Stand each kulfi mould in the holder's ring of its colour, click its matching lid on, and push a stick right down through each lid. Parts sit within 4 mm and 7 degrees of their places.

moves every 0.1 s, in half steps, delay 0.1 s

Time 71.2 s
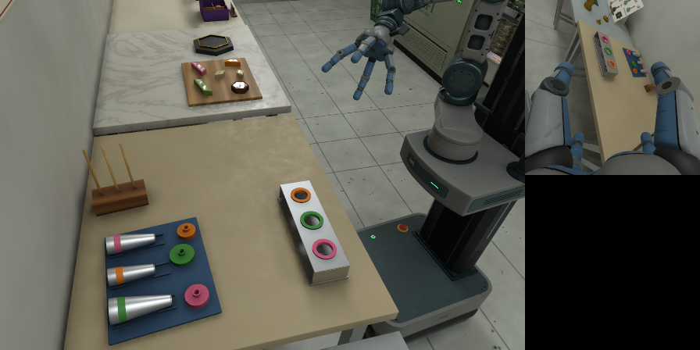C541 R567624493451553431417495556160t500407658i593500658m500593658r407500658e656568523

hold
R500494500
R500480500e500482500
R500464500e500464500
R500454500e500454500
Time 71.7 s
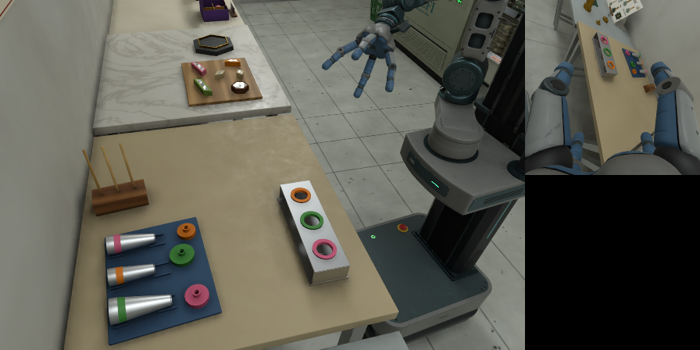C541 R567621493451553431417495556160t500407658i593500658m500593658r407500658e656567523

R500450500e500456500
R500452500e500458500
R500460500e500458500
R500474500e498460502
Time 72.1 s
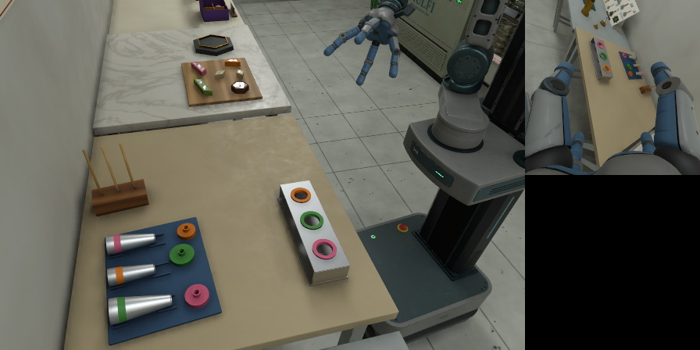C541 R567611493451554431417495556160t500407658i593500658m500593658r407500658e656558523

hold
hold
hold
hold
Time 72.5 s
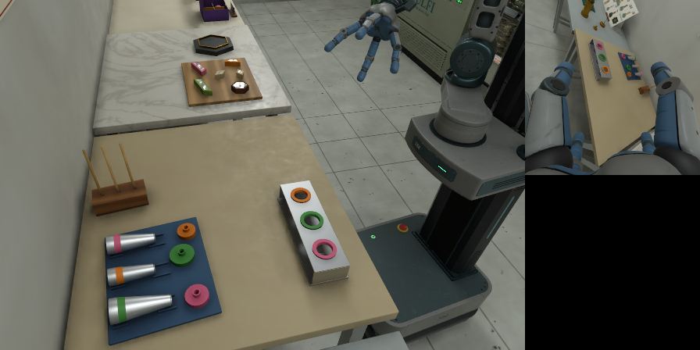C541 R567609493451553431417495556160t500407658i593500658m500593658r407500658e656553523

hold
B503500500
B513500500
B529500500
B542500500
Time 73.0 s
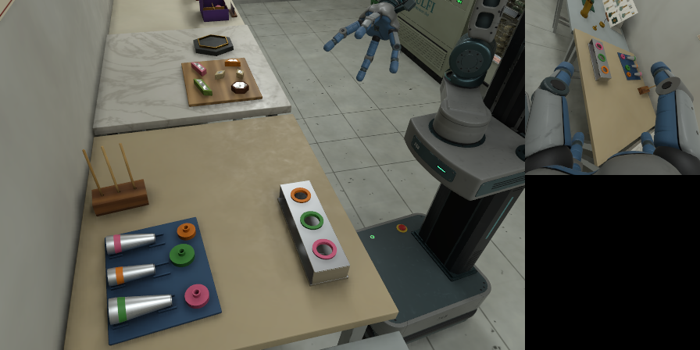C541 R566608493451553431417495556160t500407658i593500658m500593658r407500658e654553523

B548500500
B546500500
B537500500
B523500500
